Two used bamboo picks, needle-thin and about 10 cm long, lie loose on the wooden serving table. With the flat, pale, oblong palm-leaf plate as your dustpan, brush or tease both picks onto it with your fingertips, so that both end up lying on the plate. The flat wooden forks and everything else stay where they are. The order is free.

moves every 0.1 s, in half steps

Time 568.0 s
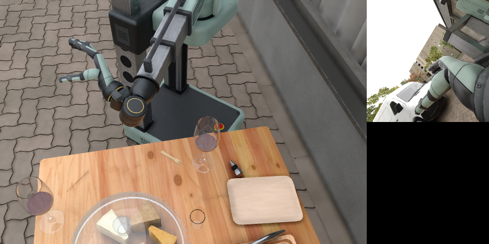C551 R420662437402483506513463592096t515488623i521606624m504606625r487607622e474682434

R503498500
Rm500498500
Ri498500500m500481499r500489501
Ri496500500m500456485r500458494
Ri495500500m502445462r502437467
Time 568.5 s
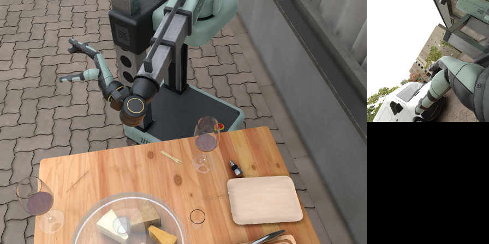C551 R421662437402483506513463592086t515488623i518605624m504572617r487577620e474682434

Rm502459456r503450448
Ri498500500m502483469r502478458
Rr501496479
Rm500499494r500499493
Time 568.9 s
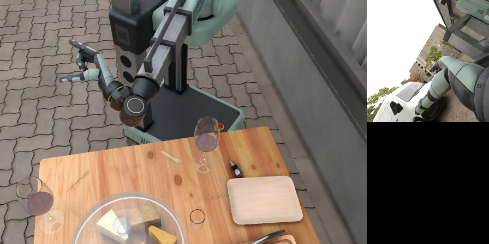C551 R421662437402483506513463592072t515488623i516605624m506544578r490540571e474682434

Ri499500500m500500496r500500495
R502510496502496496500t500503501i500496501m500500497
R502526487504490489500t500507501i500493501r500501498
R503546479506482479500t500510501i500491501
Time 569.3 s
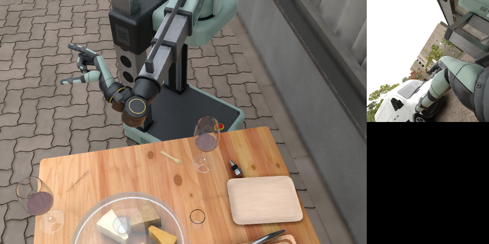C551 R420666436401487502507461592064t515493624i515599625m506544575r490540566e475683434

R503558473508476472500t500511500i500490500
R502568472508472469500t500509499i500490496
R501572470509472468500t500509494i500490491
R502572469508472467500t500510488i500490487
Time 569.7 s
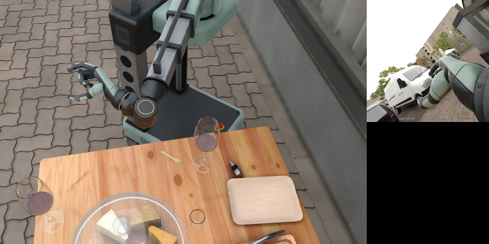C551 R420679430401506486484457589043t515506621i515585619m506544575r490540566e481687438

R502572469508472467500t501511484i501491486
R502572469508472467500t501510488i501491491
R499574469508470467500t500509493i501491496
R499572469508470467500t500510498i501490500
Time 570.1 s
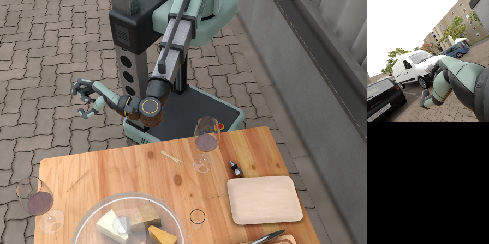C551 R420694423409527469460458581024t516519607i517573608m506544575r490540566e484690441

R499572469508470467500t501511499
R501574467508472467500t501509500i500495500
R501574467508472467500t500501500i500498499
R499574469508472467500t500501498i502491496m500500498r500500498
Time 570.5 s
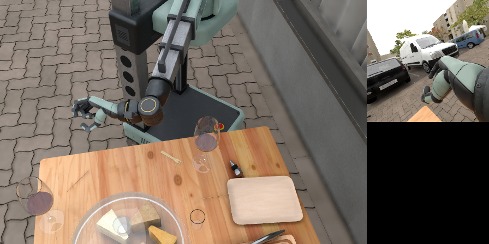C551 R421709416424547456438465570013t517527607i517566607m506544574r490540566e484692445

R499574469508470467500t500496500i500498500m501500500r500499500
R499576469508470467500t501501500m500500501r500500501
R501576467507470468500t501502500i500500501m500500501r500500501
R501576470508470469500t501509497i502492497m500500497r500501498
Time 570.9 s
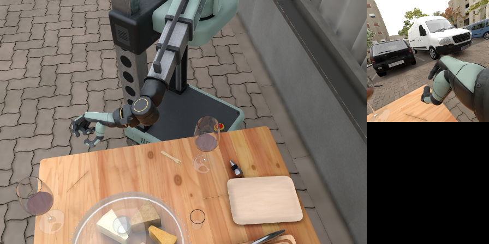C551 R421724410444563446420477555010t518528606i518563607m506544574r490540566e480695448

R501576470508470469500t500502500i500501500m499500500r500500499
R502570472506474471500i499503501m500500501
R499560474505478475500r500500501
R500546479504482480500r500500501
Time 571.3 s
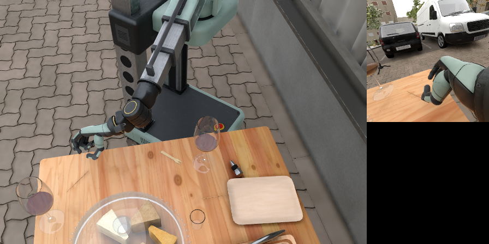C551 R422737405465573441409489541009t518530606i518564608m506543574r490540566e475699448

R501534486504486486500
R502522493502490490500
hold
hold
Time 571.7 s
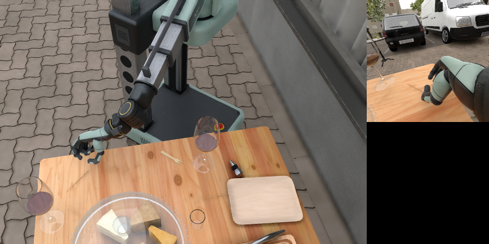C551 R422742403473576441407494536009t518530606i518564608m506543574r490540566e472701449

R502498499
hold
hold
hold
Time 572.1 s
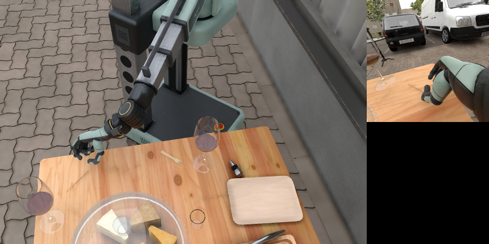C551 R422742403473576441407494535009t518530606i518564608m506543574r490540566e471701449

hold
R503496500
hold
hold
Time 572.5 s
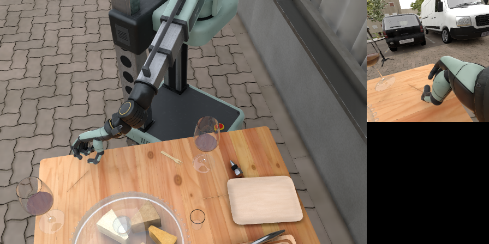C551 R422741403473576441407494535009t518530606i518564608m506543574r490540566e472700449

hold
R498506489510500494500
R492516478519502489500
R485524468529502485500
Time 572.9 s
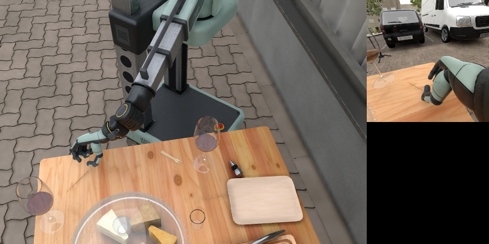C551 R421743401476581447407496536009t518530606i518564608m506543574r490540566e470700445

R484528466532502483500
R483528465535502480500
R483528465535504480500
R485528468532502483500
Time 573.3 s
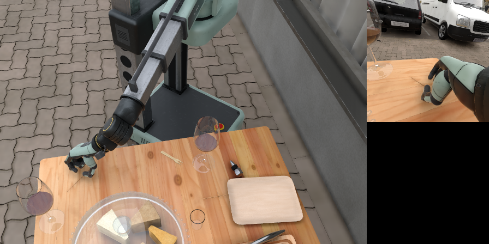C551 R418750395485593466407499537009t518530606i518564608m506543574r490540566e463699430

R488528474525502486500
R493526482516502491500
R498524491
R500516497
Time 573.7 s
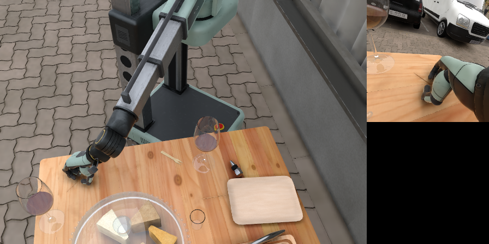C551 R417755393490596476407500537009t518530606i518564608m506543574r490540566e458701421

hold
hold
R501504502
R501508502
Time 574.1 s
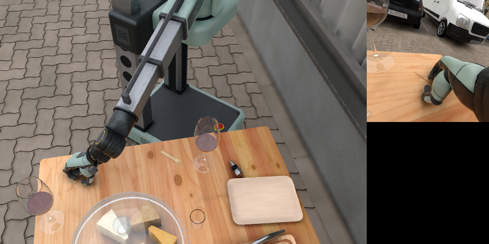C551 R417755393490596475407500537009t518530606i518564607m506543574r490540566e458702421

hold
R500508500
Rt499499501
Ri500501501
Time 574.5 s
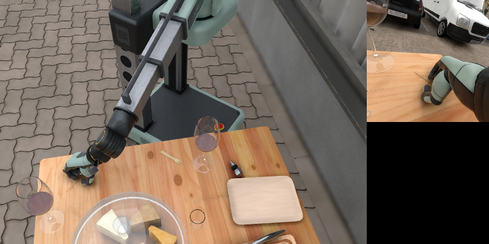C551 R417755393490596475407500537009t518530606i518564607m506543574r490540566e458702421

hold
Rt499501501i500499501
R498504501t499504501i500496501
R497502503
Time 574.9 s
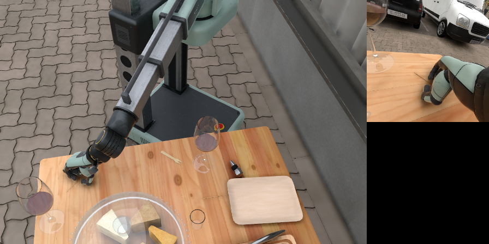C551 R417755393490596475407500538007t518531606i518562608m506543574r490540566e458702421

Rt499504500i500495500
R500502500t499503500i500495500
Ri501495500
Rt500502500i501495500
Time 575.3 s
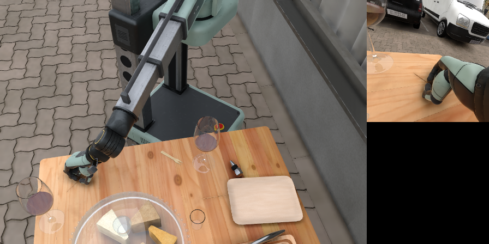C551 R416755393490596475407500538000t518535606i519556608m506543574r490540566e458702421

Rt500502500i501495500
Rt500503500i500496500
Rt500503501
Rt500503501
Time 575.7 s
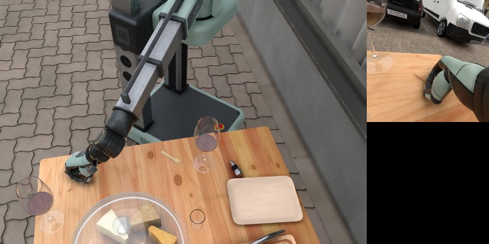C551 R416755393490596475407500537000t518538606i519552607m506543574r490540566e458702421

Rt500503501
Rt499503500i500499500
R504498502502498499500t499504500
R510494505502496499500t500501500i500500501
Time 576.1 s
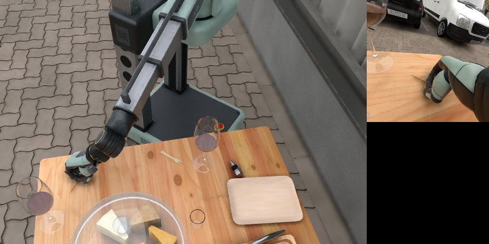C551 R417755393491597476407500537000t518540606i519553608m506543574r490540566e458702421

R518492511500492500500t500501499i500497499m500500499r500500499
R525494513498490501500t500503497i501495496m500500497r500500497
R520496511498492501500t500502498i501496497
Rt500502499i500498499m500500497r500500497
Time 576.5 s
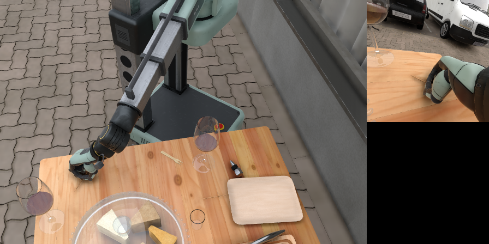C551 R420755395492596475405500532000t518540606i519552608m507544572r490540563e461701425

Rm500500497r500500497
Rm500500497
Rm500500497r500501498
R504498502500498500500
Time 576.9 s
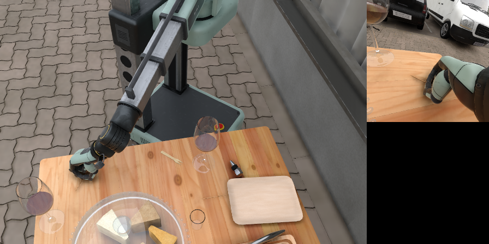C551 R420755395492596475405500532000t518540606i519552608m507544568r490541560e461701425

R522498513500490500500
R542498524500482500500
R562498539500472500500
R575498544500468500500
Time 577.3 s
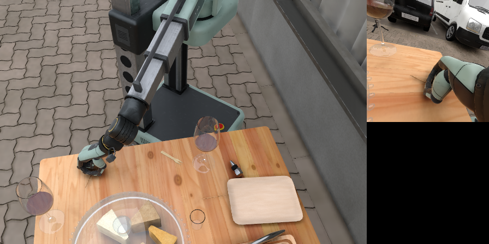C551 R428755400495597474402500520000t518540606i519552608m507544567r490541560e466701432

R580498547500466500500
R580496547500466500500
R582498548500466500500
R583498547500466500500
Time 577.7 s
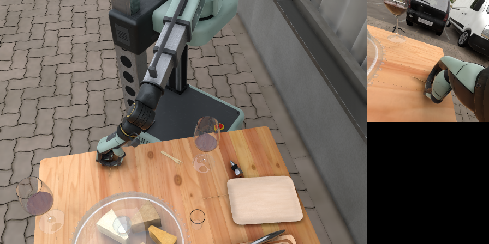C551 R443755409500597474400500498000t518540606i519552608m507544567r490541560e477700448

R583498544500466500500
R582498543500468500500
R583498542500470500500
R583498542502472499500
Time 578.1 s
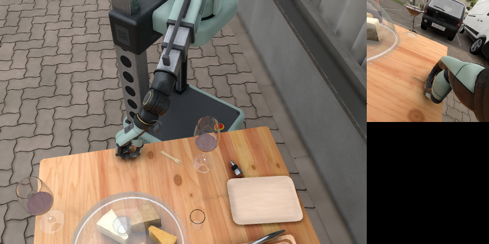C551 R458754417505597475403499478000t518540606i519552608m507544567r490541560e487699461

R585498540502472499500
R585498537499474498500
R587496533499476498500t501502498i501497498m500500499r500500499
R588494532500480500500t501502499i501498499
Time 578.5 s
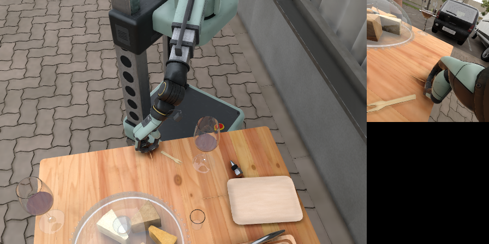C551 R474754424509597476407499462000t518539606i519552608m507544567r490541560e497698472

R590492528502482499500
R590492525502486499500i500498498
R591490522502490499500
R591490519500494500500t500503498i500497498m500501499r500501499
